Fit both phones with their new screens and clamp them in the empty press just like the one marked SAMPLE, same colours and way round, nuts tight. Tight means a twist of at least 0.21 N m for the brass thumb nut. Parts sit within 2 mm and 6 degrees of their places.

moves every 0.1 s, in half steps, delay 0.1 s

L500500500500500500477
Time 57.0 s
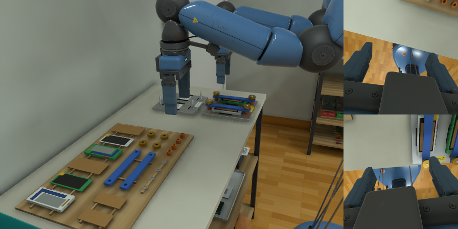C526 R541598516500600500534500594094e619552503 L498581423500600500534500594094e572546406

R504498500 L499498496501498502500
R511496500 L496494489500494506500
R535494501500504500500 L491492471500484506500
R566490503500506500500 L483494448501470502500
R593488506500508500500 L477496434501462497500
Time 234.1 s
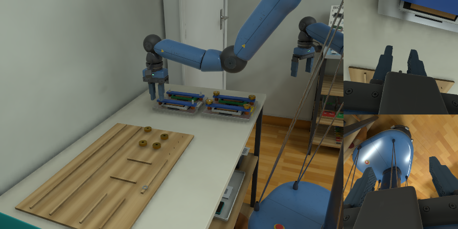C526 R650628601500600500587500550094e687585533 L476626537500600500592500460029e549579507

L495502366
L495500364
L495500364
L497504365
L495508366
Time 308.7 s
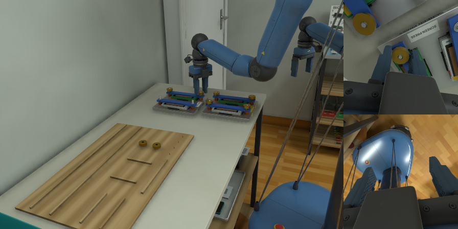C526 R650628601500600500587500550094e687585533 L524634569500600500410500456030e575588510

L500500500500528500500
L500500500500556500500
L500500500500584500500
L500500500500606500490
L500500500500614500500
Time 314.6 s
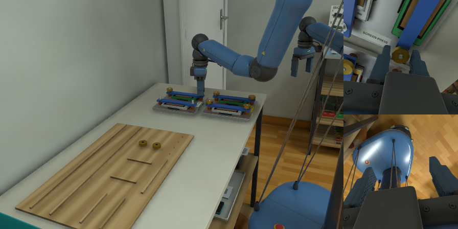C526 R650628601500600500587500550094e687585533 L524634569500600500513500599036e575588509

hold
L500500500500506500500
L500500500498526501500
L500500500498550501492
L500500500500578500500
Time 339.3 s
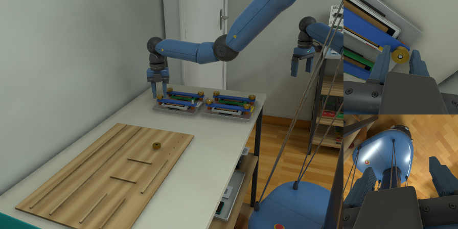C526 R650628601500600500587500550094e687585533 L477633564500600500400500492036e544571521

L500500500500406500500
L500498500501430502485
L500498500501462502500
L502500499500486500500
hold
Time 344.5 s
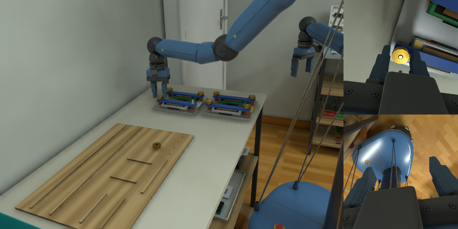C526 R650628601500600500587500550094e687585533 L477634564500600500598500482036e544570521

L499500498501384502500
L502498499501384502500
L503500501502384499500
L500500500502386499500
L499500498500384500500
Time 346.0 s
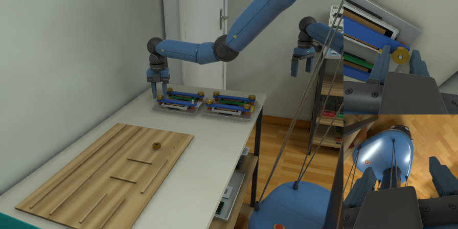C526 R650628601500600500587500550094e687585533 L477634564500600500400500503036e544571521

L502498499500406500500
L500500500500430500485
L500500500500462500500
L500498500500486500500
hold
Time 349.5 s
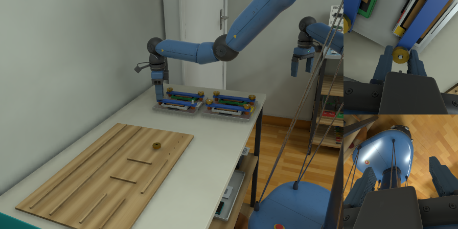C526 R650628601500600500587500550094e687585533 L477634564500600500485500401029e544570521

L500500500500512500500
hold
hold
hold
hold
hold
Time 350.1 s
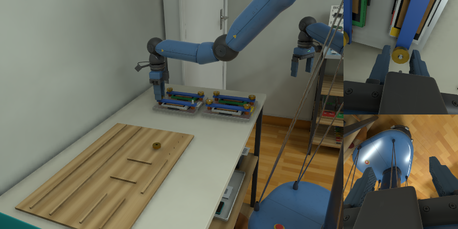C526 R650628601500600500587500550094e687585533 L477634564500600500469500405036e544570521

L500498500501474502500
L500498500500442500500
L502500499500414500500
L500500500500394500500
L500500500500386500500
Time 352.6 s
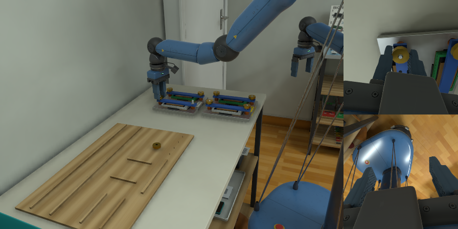C526 R650628601500600500587500550094e687585533 L477634564500600500573500568029e544571521

L500500500498616501500
L500500500498616501500
L500500500500616500500
L500500500500616500500
L500500500501616502500
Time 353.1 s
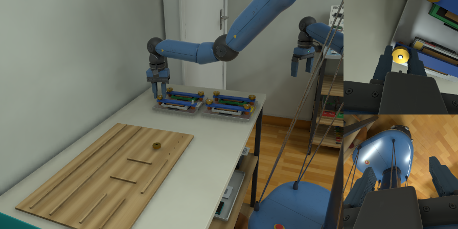C526 R650628601500600500587500550094e687585533 L477634564500600500594500466029e544571521

L500500500501616502500
L500500500500616500500
L500500500500616500500
L500500500501614502500
L500500500501596502500
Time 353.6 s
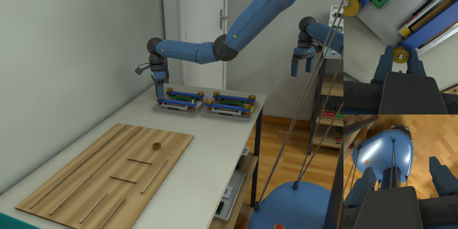C526 R650628601500600500587500550094e687585533 L477634564500600500513500401028e544570521

L500500500500572500500
L502500499500540500500
L500500500500514500500
hold
L500500500
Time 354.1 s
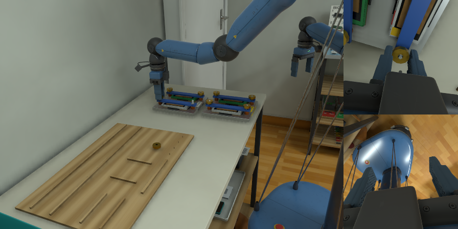C526 R650628601500600500587500550094e687585533 L477634564500600500471500404029e544571521

L500500500500502500510
hold
hold
hold
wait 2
L500480500500500500504
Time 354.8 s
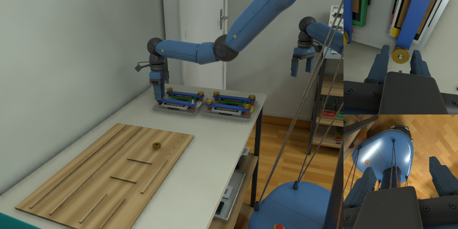C526 R650628601500600500587500550094e687585533 L477634564500600500470500405039e544571521

L501464497500498500500
L500464489500490500500
L501474476500478500500
L499488451500454500500
L500496426500430500500
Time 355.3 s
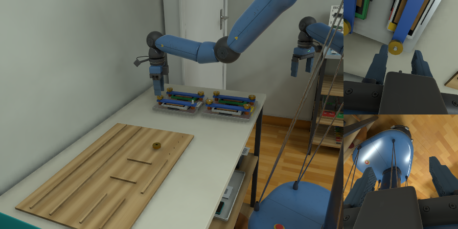C526 R650628601500600500587500550094e687585533 L477627560500600500482500402043e545572519

L501500407500412500500
L500500399500402500500
L500500394500398500500
L500500394499398498500
L500502394499398498500
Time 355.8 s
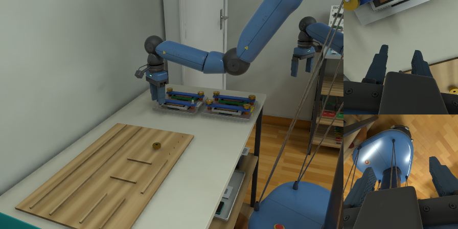C526 R650628601500600500587500550094e687585533 L477627534500600500565501424043e550580506

L500504394500398500500
L500508394500398500500
L500512394500398500500
L501516396500398500500
L501520396499398498500
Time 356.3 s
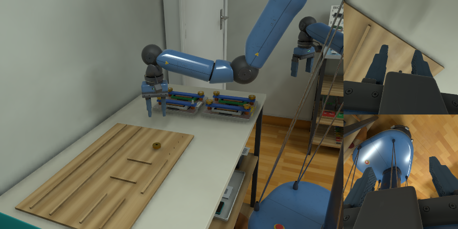C526 R650628601500600500587500550094e687585533 L477629504500600501599500511043e554584495

L499520397499398498500
L500520399498402501500
L501516411498414501500
L499512429500432500500
L499508455500456500500
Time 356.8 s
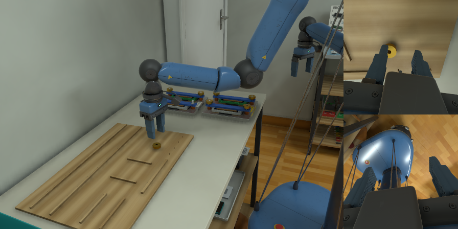C526 R650628601500600500587500550094e687585533 L477634478500600500554500584043e556584486

L500504478500478500500
L500500494
hold
L500500500498500501500
hold
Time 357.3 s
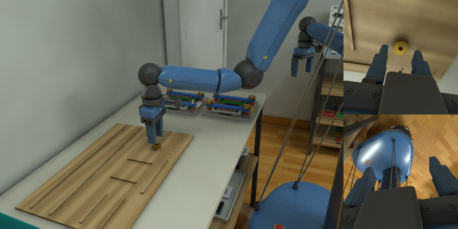C526 R650628601500600500587500550094e687585533 L476635473500600500540500592043e555584483

hold
L501504502
L501510502
L500522500
L500530500
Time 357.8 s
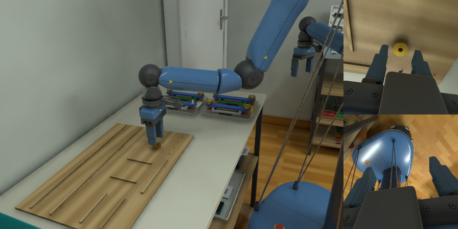C526 R650628601500600500587500550094e687585533 L476637474499600500540500592043e556584484

L500526500
L500516500
L500506500
hold
hold
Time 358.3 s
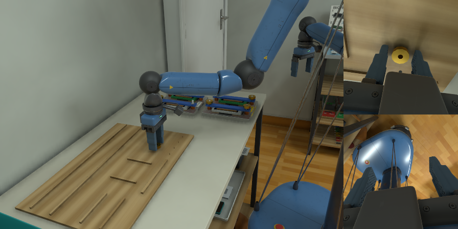C526 R650628601500600500587500550094e687585533 L476642474500600500540500592043e556584484

L500500500500500500475
hold
hold
hold
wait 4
L502482499
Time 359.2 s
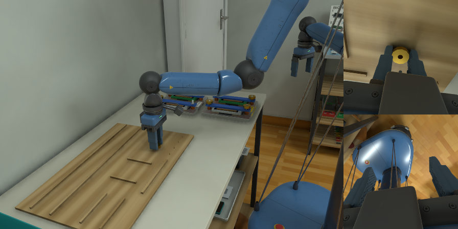C526 R650628601500600500587500550094e687585533 L476642474500600500540500592029e556584484

L503460501500498500500
L506430510499490498500
L512412523499478498500
L522434545500452500500
L533468566502430499500
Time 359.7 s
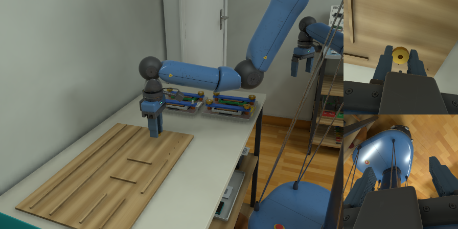C526 R650628601500600500587500550094e687585533 L478628476500600499532501595029e556584484

L540488583502416499500
L542496589502410499500
L545500590503406501500
L545500590503406503500
L545500590503406503500
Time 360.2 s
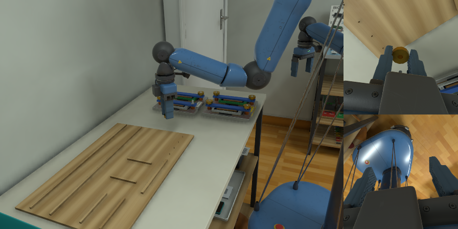C526 R650628601500600500587500550094e687585533 L488624498499600500456500590029e565588491

L545500590505406502500
L544500588504406500500
L544500588504406500500
L543500590506406500500
L544500588506406500500
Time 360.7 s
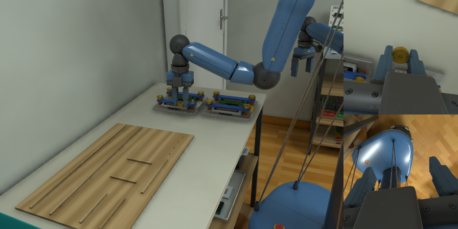C526 R650628601500600500587500550094e687585533 L501624522497600500403497522029e574590496

L543500586506408498500
L538500577505418496500
L531498565503432497500
L519498542502454499500
L510500520502476499500
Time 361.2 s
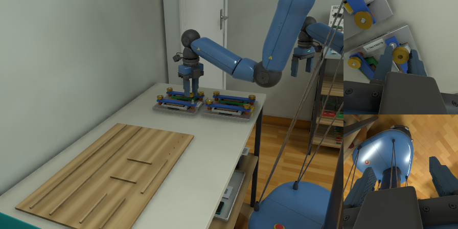C526 R650628601500600500587500550094e687585533 L512624544497600501416499446029e576590500

hold
L501498502
L500498500500500500500
hold
L500500500
hold
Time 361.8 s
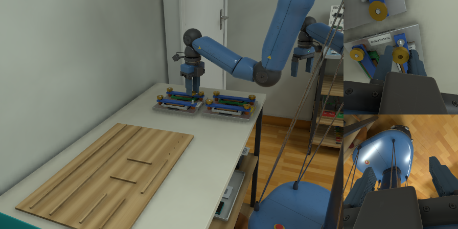C526 R650628601500600500587500550094e687585533 L513624547498600502422499437029e576590501

hold
L500512500499500498500
L500524500497500497500
L500524500497500497500
L500518500499500498500
L500514500
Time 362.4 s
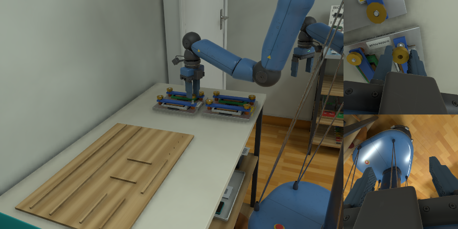C526 R650628601500600500587500550094e687585533 L513628547499600500422500437029e576590501

L500512500
L500512500
L502512499
L502508499
L500506500
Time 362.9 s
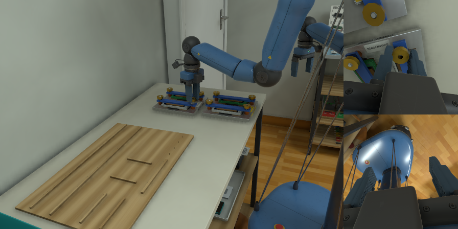C526 R650628601500600500587500550094e687585533 L513632547500600500422500437029e576590501

hold
hold
L500500500500526500500
L500500500500558500500
L500500500500586500500
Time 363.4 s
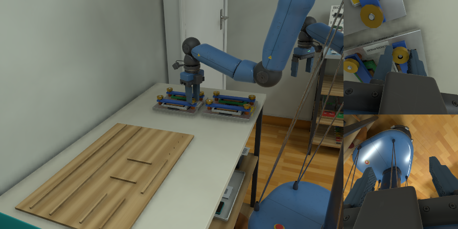C526 R650628601500600500587500550094e687585533 L513633547500600500417500444029e576590501

L500500500500604500500
L500500500500614500500
L500500500498616501500
L500500500498616501500
L500500500500616500500
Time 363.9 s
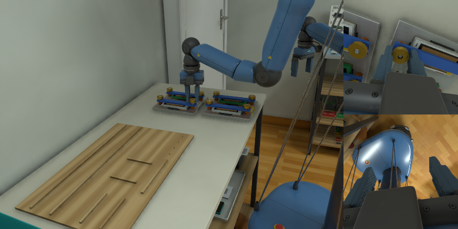C526 R650628601500600500587500550094e687585533 L513633547500600500407500536029e576590501

L500500500500616500500
L500500500500616500500
L500500500500616500500
L500500500500614500500
L500500500500616500500
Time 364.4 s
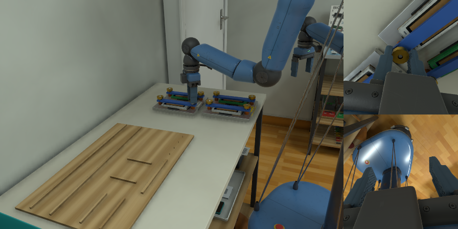C526 R650628601500600500587500550094e687585533 L513633547500600500490500599029e576590501

L500500500498616501500
L500500500498616501500
L500500500500616500500
L500500500500614500500
L500500500499614503500
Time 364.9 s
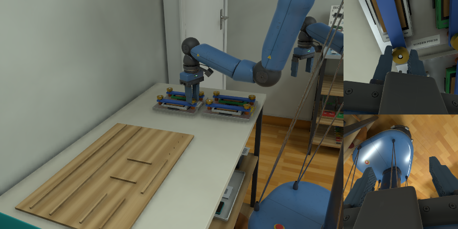C526 R650628601500600500587500550094e687585533 L513633547500600500584500554029e576590501

L500500500501616502500
L500500500500616500500
L502500499499616503500
L500500500501616502500
L500500500500616500500
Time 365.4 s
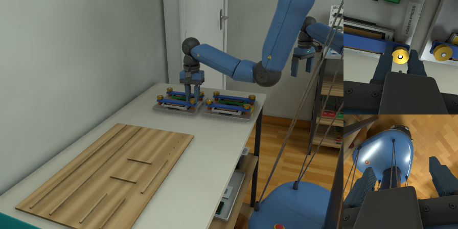C526 R650628601500600500587500550094e687585533 L513633547500600500587500450029e576590501

L500500500500616500500
L500500500500616500500
L500500500500612500500
L500500500501594502500
L500502500501570502510
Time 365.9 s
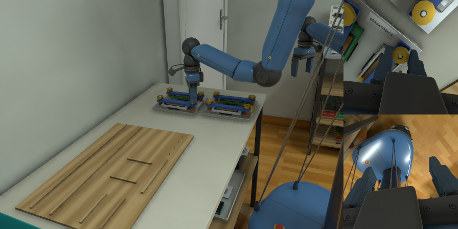C526 R650628601500600500587500550094e687585533 L513633547500600500496500400029e576590501

L500500500500538500507
hold
hold
hold
hold
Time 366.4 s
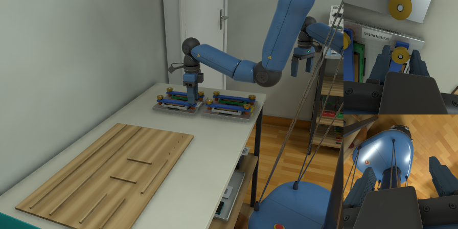C526 R650628601500600500587500550094e687585533 L513633547500600500464500407036e576590501

hold
hold
L500500500500474500500
L498500501500444500500
L498500501500416500500
L500500500500394500500
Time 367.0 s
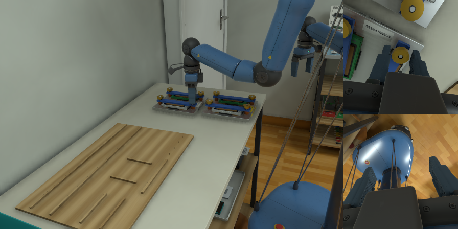C526 R650628601500600500587500550094e687585533 L513633547500600500492500400036e576590501

L500500500500386500500
L500500500500384500500
L500500500500384500500
L500500500500384500500
L500500500500386500500
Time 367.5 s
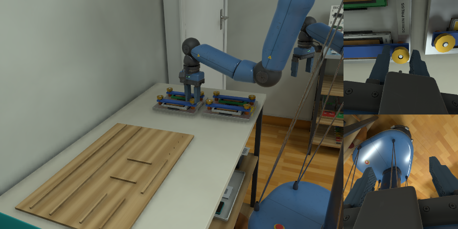C526 R650628601500600500587500550094e687585533 L513633547500600500584500446036e576590501

L500498500500386500500
L500498500500384500500
L499500498502384499500
L501500497502384499500
L502500499500384500500
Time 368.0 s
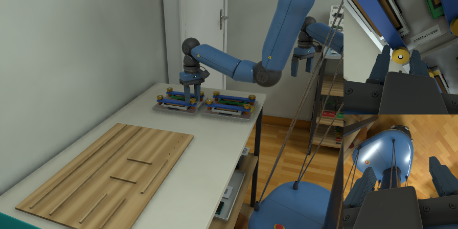C526 R650628601500600500587500550094e687585533 L513633547500600500586500550036e576590501

L501500502500384500500
L500500500500384500500
L500498500500384500500
L500498500502386499500
L500500500502386499500
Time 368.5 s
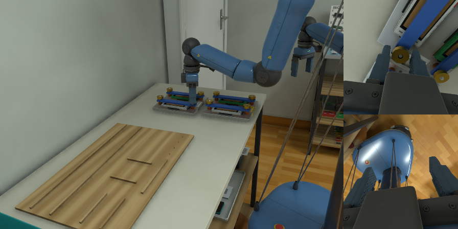C526 R650628601500600500587500550094e687585533 L513633547500600500494500600036e576590501

L500500500500384500500
L500500500500384500500
L500500500500384500500
L500500500500384500500
L500498500500384500500
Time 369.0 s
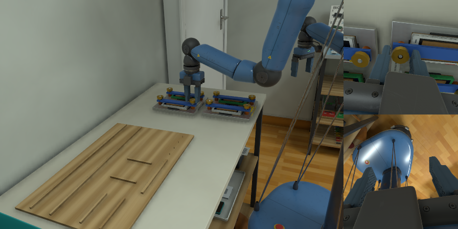C526 R650628601500600500587500550094e687585533 L513633547500600500408500540036e576590501

L500498500500386500500
L500500500500388500500
L500500500500406500500
L500500500501430502485
L500500500501460502500
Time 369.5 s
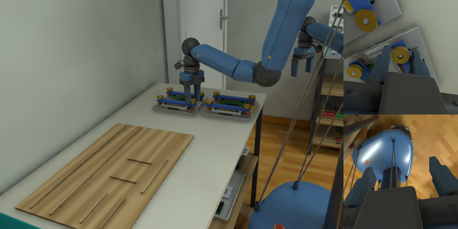C526 R650628601500600500587500550094e687585533 L513633547500600500416500446036e576590501

hold
hold
L500498500500506500500
L500498500500528500500
L500500500500556500500
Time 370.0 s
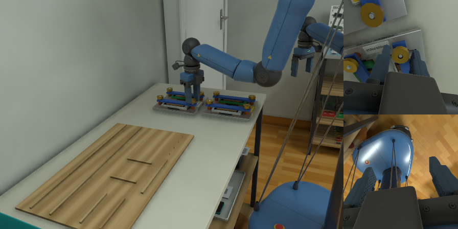C526 R650628601500600500587500550094e687585533 L513633547500600500420500441036e576590501

L502500499500584500500
L502500499500604500500
L500500500499612498500
L500500500500616500500
L500500500500616500490
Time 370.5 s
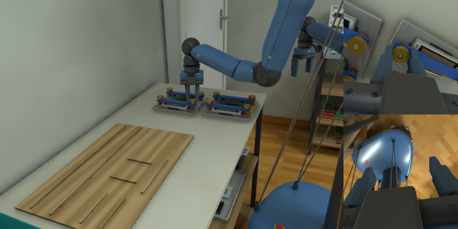C526 R650628601500600500587500550094e687585533 L513633547500600500403500525029e576590501

L500500500498616501500
L500500500500616500500
L500500500500616500500
L500500500500616500500
L500500500500616500500
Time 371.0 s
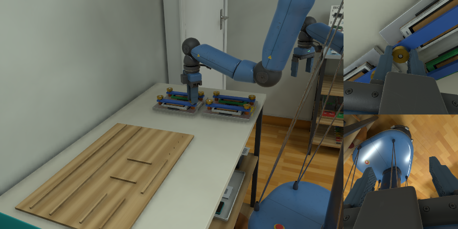C526 R650628601500600500587500550094e687585533 L513633547500600500479500598029e576590501

L500500500500614500500
L500500500500616500500
L500500500500616500500
L500500500501616502500
L500500500501616502500
